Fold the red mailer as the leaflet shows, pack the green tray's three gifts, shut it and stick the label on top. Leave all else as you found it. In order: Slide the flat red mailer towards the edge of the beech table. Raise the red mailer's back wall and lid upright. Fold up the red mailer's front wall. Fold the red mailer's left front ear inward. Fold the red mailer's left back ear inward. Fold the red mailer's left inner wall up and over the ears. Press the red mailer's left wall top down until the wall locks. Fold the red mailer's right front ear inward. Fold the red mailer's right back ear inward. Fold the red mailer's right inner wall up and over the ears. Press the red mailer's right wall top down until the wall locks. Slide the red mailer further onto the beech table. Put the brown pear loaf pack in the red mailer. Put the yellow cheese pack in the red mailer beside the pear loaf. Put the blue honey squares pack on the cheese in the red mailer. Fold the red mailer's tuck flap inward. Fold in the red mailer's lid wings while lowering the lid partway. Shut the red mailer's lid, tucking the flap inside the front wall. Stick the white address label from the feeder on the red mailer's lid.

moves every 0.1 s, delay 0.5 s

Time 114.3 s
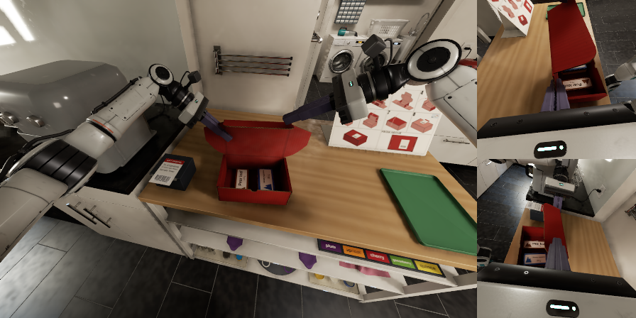C545 R536554347426560530526485595000e622547269 L494583359571571495494498400002e421550293 E500545

R538539516489489494540
R534536513490489494540
R521522507494493496540 L500500500
R505510502498498498540 L498500500
R487516501500500498540 L491499500
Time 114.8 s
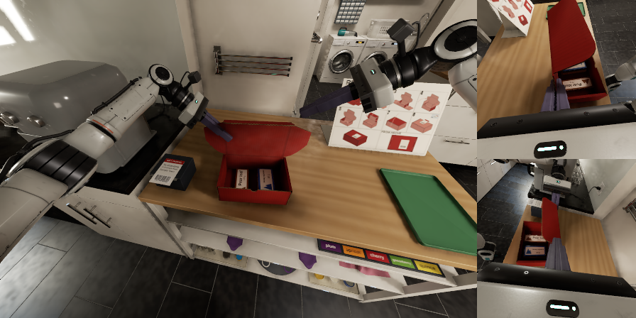C545 R549557350426564521519490598000e619546273 L494583359571571495494499400002e421550293 E500545

R472529502500501499534 L483498501
R469531503 L478498502
R475524502 L478498502500500500484
R486513500 L487498501
R496505500
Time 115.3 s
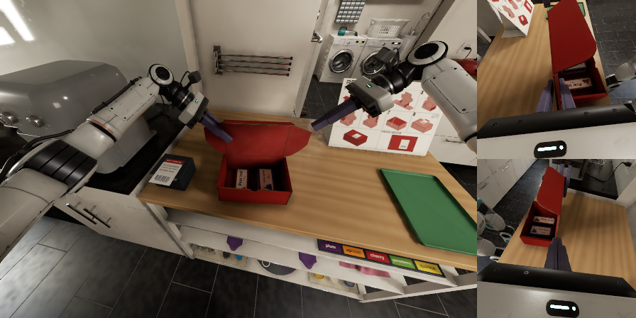C545 R560570355429570503505501600021e610545281 L493583359571571495494499400016e420550293 E500545

hold
hold
hold
R500500500
hold
